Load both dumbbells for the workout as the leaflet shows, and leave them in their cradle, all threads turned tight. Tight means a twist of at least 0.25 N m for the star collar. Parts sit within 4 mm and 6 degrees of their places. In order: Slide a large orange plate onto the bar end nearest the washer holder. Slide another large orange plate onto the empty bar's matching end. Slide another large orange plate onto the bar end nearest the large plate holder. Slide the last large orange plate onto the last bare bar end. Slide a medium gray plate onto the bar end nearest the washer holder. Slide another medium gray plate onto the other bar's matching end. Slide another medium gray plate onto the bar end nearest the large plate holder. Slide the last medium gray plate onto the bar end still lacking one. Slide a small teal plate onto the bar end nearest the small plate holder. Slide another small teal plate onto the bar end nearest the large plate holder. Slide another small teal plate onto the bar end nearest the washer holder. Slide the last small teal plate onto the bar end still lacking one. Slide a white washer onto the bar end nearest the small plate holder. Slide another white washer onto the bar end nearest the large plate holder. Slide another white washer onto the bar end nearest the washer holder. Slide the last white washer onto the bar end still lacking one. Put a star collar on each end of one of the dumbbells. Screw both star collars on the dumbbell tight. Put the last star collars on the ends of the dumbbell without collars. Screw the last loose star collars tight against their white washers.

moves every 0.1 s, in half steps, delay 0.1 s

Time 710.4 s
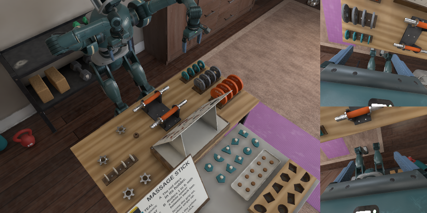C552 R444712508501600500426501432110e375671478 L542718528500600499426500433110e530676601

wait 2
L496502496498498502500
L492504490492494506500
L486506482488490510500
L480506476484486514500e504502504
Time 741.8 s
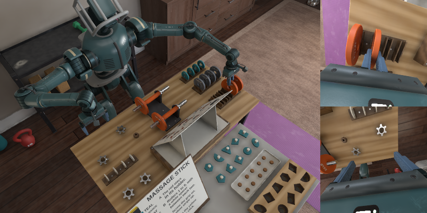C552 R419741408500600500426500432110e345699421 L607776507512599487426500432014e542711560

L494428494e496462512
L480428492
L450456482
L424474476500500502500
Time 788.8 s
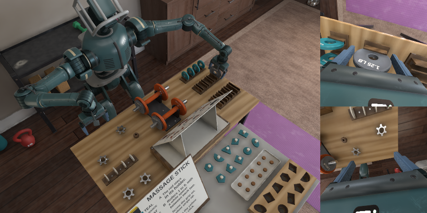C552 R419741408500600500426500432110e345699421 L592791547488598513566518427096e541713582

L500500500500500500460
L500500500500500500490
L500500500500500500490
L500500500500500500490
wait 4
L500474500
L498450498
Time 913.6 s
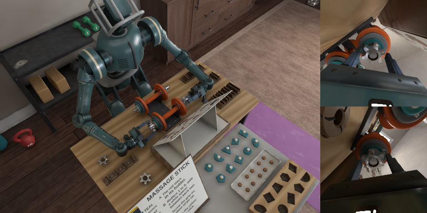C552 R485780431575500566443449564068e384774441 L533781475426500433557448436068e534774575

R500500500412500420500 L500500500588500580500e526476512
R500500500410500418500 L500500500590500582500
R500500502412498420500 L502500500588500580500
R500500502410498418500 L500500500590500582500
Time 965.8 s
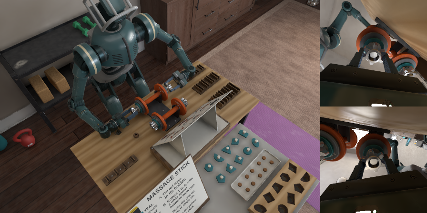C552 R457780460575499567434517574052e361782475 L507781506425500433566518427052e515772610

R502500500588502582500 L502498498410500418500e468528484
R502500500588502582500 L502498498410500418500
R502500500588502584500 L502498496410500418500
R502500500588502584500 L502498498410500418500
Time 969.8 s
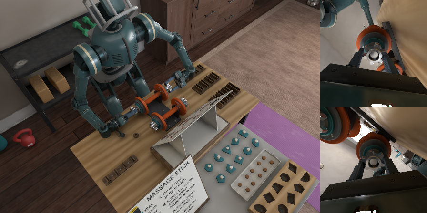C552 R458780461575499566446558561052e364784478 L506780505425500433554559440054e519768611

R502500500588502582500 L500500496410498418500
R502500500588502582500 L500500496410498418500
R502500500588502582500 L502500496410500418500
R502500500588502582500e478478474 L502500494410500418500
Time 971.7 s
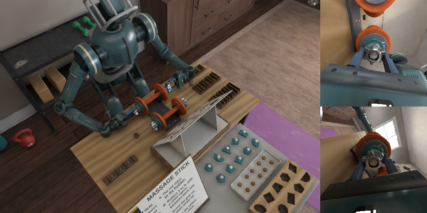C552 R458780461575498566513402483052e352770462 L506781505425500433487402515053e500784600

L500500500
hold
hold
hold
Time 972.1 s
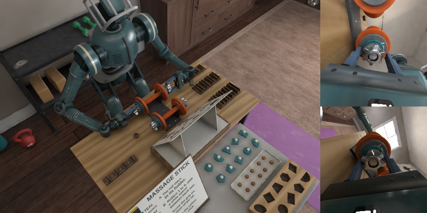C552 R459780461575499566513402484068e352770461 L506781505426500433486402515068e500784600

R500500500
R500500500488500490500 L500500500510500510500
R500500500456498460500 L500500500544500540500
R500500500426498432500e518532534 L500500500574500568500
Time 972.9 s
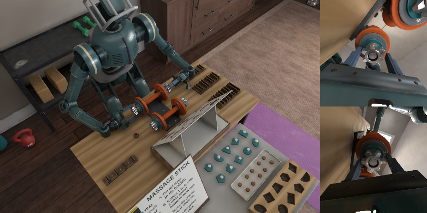C552 R458780461575500566454427551068e357778471 L506781505426500433546427449068e508778606

R500500500410498420500 L500500500590500582500
R500500502410498418500 L500500500590500582500
R500500500412498420500 L500500500588500580500
R502502500412500420500 L500500500588500582500
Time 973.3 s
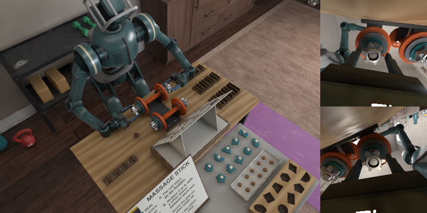C552 R458780461575500566434508575068e362783476 L506781505426500433567508426068e516771609

R502500500410500418500e530520530 L500500500588500582500
R500500500412498418500 L500500500588500580500
R500500500410498418500 L500500500590500582500
R500500500422498430500 L500500502578498570500
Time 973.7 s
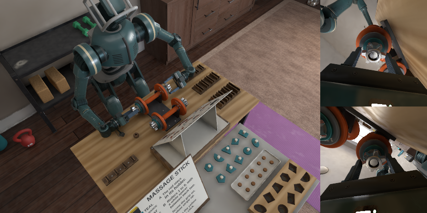C552 R458780461575499566458576549068e367786481 L506781505425500433543576452068e522766611

R500498500454498460500 L502500502546498540500
R500500500484500486460 L500500500516500514460
R500500500498500498460 L500500500500500502460
R500500500502500500460 L500500500498500500460
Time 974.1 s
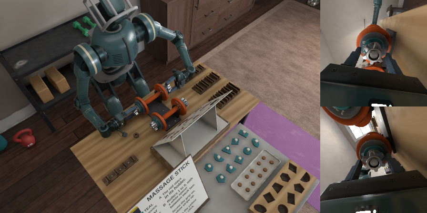C552 R458780461575500566487598515059e370787483 L506781505426500433513598485062e525762611

R500500500502500500460 L500500500500500500460
R500500500500500500490 L500500500500500498490
R500500500500500500490 L502498498500500498490
R500500500512500510490 L502498498488500490490
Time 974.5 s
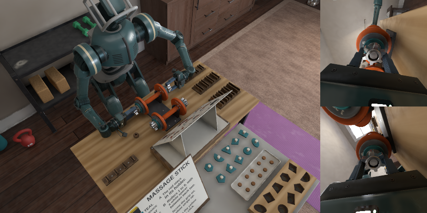C552 R458780461575499566487598516052e369787483 L506781505426500433514598485053e525762611

R502500500544502542500 L500498498456500460490
R502500500574502568500e482492486 L500498496426500432500
R502500500586502580500 L500498496412500420500
R502500500590502582500 L500498496408500416500
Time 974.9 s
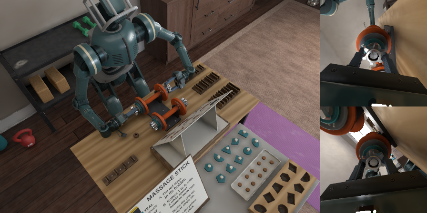C552 R458780461575499566457575550052e366786480 L506781505425500433543576451052e520767611

R502500500590502582500 L500498496408500416500
R502500500588502582500 L500498496408500416500
R502500500588502584500 L500498496410500418500
R502500500588502582500e478480476 L500498496410500418500
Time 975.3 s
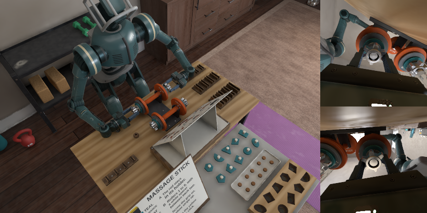C552 R459780461575499567433495574052e360782474 L505781505425500433567496425052e512774608

R502500500588502582500 L500498496408500418500
R502500500588502582500 L500498496410500418500
R502500500586502582500 L500498496410500418500
R502500500586502582500 L500498496410500418500
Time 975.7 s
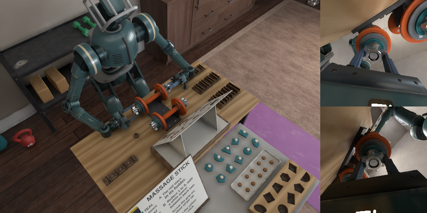C552 R459780462575498566455425549052e357778470 L505781505425500433545426450052e507779605

R502500500586500584500 L500498496410500418500
R502500500576500574500 L502498496420500428500
R500500500544500544500 L502498496452498456500
R500500500514500516516 L502498496484498484516
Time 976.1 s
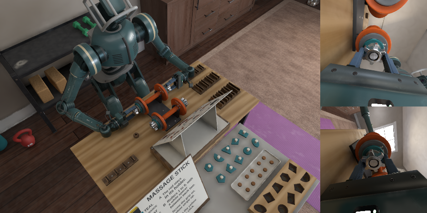C552 R459780462575498566510402486052e352771462 L505781504425500433489401513052e499784600

hold
L502498498
R500500500498500502500 L500500500500500500500
R500500500488500492500 L500500500510500510500
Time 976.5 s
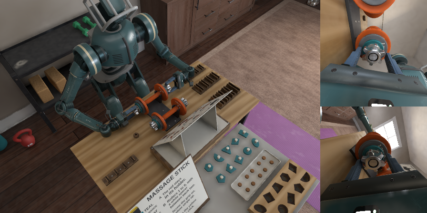C552 R459780462575499566513402483068e352771462 L505781504426500433486402515068e500784600

R500500500454500460500e510520522 L500500500544500540500
R500502500426498432500 L500500500574500568500
R500500502412498420500 L500500500586500580500e534476526
R500500500412500420500 L500500500588500580500
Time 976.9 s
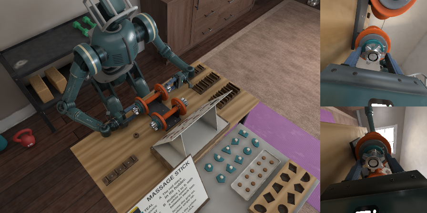C552 R459780462575499566480405522068e355776467 L505780504426500433521405478068e504781604

R500500500412500420500 L500500502588500580500
R500500500412498420500 L500500500588500580500
R500500500410498418500 L500500500590500582500
R500500500410498418500 L500500500590500582500
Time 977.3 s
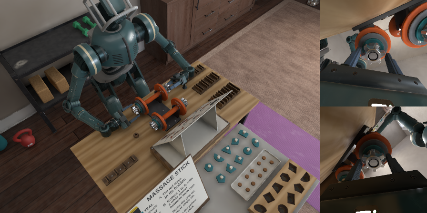C552 R459780462575500566441453566068e359780473 L505781504426500433559453434068e510776607

R500500502412498420500 L500500502588500582500
R502500500412498420500e530520530 L500500500588498580500
R502500500410500418500 L500500500590500580500
R500500500410500418500 L500500500588500582500
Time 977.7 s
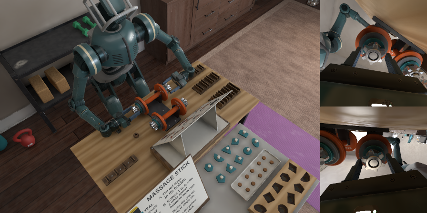C552 R459780462575500566443550565068e366785480 L505780504426500433558550436068e519768610

R500500500410498420500 L502500500590498582500
R500498500422498430500 L500500500578500570500
R500500500456498458500 L500500500544500540500
R500500500486500486460 L500500500514500514460
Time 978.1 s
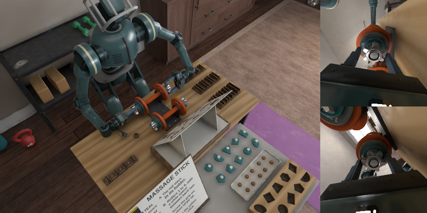C552 R459780462575500566481596522068e369787483 L505781504426500433519596479068e524763611

R500500500498500500460 L500500502502500502460
R500500500500500502460 L500500500500500500460
R500500500500500500460 L500500500500500498460
R500500500500500500490 L500500500500500498490
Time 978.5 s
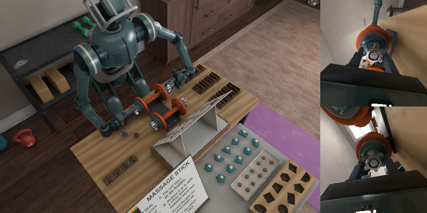C552 R459780462575500566486598515053e370787483 L505781504426500433513598485054e525762611

R500500500500500500490 L500500500500500498490
R500500500512500510490 L502498498488500490490
R502500500544500540500 L502498498454500460490
R502500500576502568500e484494486 L500498496424498432490
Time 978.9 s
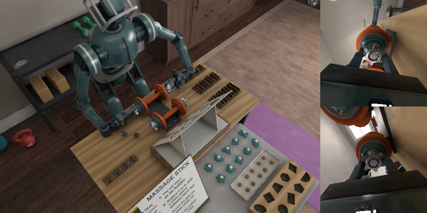C552 R459780462575500566480595523052e369787482 L505781504425500433520595478053e523764611

R502500500588502580500 L500498496412500420500
R502500500588502580500 L500498496410500418500
R502500500588502582500 L500498496410500418500
R502500500588502582500 L500498496410500418500
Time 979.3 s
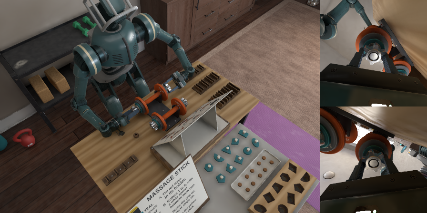C552 R459780462575499567442549565052e365785479 L505781504425500433558549435052e518769610

R502500500588502582500 L500498496410500418500
R502500500588502584500e478480478 L500498496408500418500
R502500500588502584500 L500498496408500418500
R502500500588502584500 L500498496408500416500
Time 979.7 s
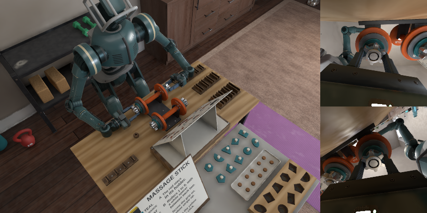C552 R459780462575499567438463569052e360781474 L505781504426500433562464431052e510776607

R502500500588502582500 L502498496410500418500
R502500500586502582500 L502498496410500418500
R502500500588502584500 L502498496408500416500
R500500500576502574500 L502498496420500426500
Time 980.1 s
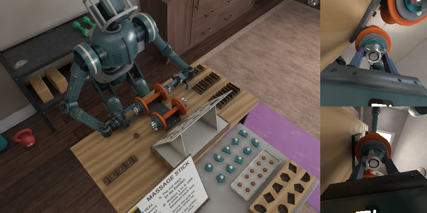C552 R460780462575498566487402512052e354774465 L505781504426500433512402487052e501783601

R500500500542500544500 L502498496454500458500
L502498498484500484500
hold
hold
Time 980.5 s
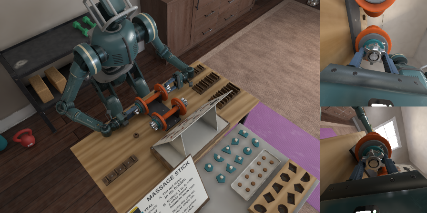C552 R460780462575498566512402483052e353772463 L504781504425500433487402516052e499784600

hold
R500500500498500502516 L502498498500498498516
hold
hold
hold
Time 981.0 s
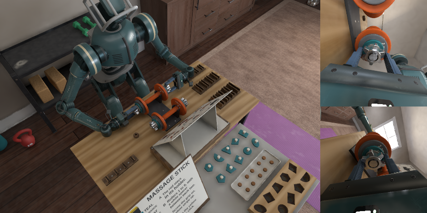C552 R460780462575498566512402483061e353772463 L505781504426500433486402516067e499784600

R500500500488500492500 L500500500512502510500
R500500500456500462500 L500500500544500540500
R500500500426498432500 L500500500574500568500
R500500500412498420500e522534536 L500500500586500580500
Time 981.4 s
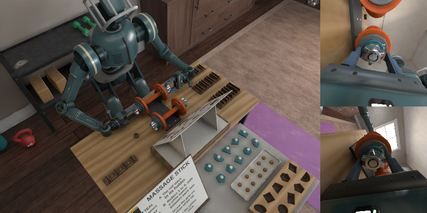C552 R460780462575500566494400506068e354774466 L505781504426500433505400494068e502782602

R500500500410500420500 L502500500588500582500
R500500502412500420500 L500500500588500582500e536472524
R500500502412498420500 L500500500590500582500
R502502500410498418500 L500500500590500582500
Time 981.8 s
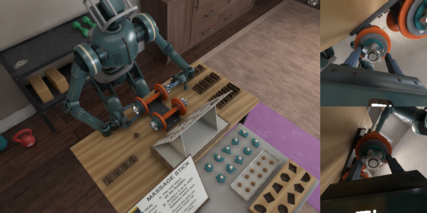C552 R460780462575499566445444562068e359780473 L505781504425500433555444438068e510777606

R500500500412498420500 L500500500588500580500
R500500500410498418500 L500500502590500582500
R500500500410498418500e530520528 L500500502590500582500
R502500500410500418500 L500500500590498580500
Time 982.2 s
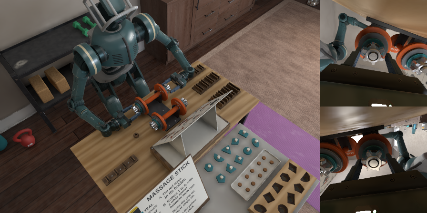C552 R460780462575500566437530572068e365785479 L505781504425500433563530429068e517770609

R502500500412500420500 L500500500588498580500
R500500500412498420500 L500500500588500580500
R500500500422498430500 L500500500578500572500
R500500500454500458500 L500500500546500542500
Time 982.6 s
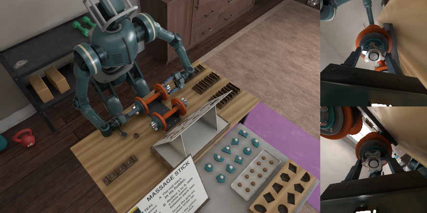C552 R460780462575499566476593528068e370787483 L505781504426500433525593472068e524763610

R500500500484500486460 L500500500514500512460
R500500500498500500460 L500500500500500500460
R500500500502500502460 L500500500500500500460
R500500500502500500460 L500500500500500500490
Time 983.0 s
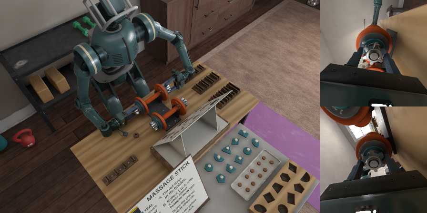C552 R460780462575500566487598515056e370788484 L505781503426500433514598485056e525763611

R500500500500500500490 L500500500498500500490
R500500500500500500490 L500500500500500500490
R500500500512500510490 L500500500490500490490
R500500500544500540500e494498492 L500500498456500460490
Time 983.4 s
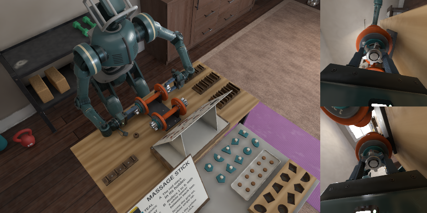C552 R460780462575499566486598517052e370787484 L505781504426500433514598484054e524763611

R502500500574500568500 L500500498424500430500
R502500500586502580500 L500500498412500420500
R502500500588502580500 L500500498412500418500
R502500500588502582500 L500500496410500418500
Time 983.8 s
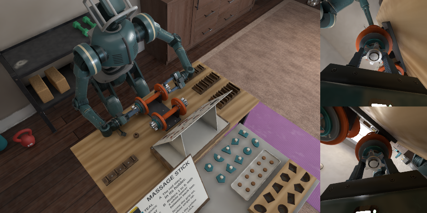C552 R460780462575499566447559561052e366785480 L504780504425500433554559440054e518770610

R502500500590502584500 L502500496408500418500
R502500500588502582500 L500498496410500420490
R502500500588502582500e478482478 L500498496410500420490
R502500500588502582500 L500498496410500418490
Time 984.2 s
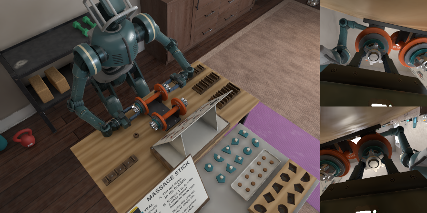C552 R460780463575499567436472571052e361781474 L504781504426500433564473428053e510777607

R502500500586502582500 L502498496410500418500
R502500500588502584500 L502498496410500418500
R502500500588502584500 L502498496410500418500
R500500500586502582500 L502498496410500418500
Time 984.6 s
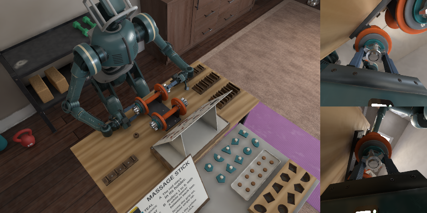C552 R460780463575498566473408528052e356776467 L504781503426500433526408471052e502782602

R500500500576500572500 L502498496422500428500
R500500500542500544500 L502498498454500458500
R500500500512500516516 L502498498484500484516
hold
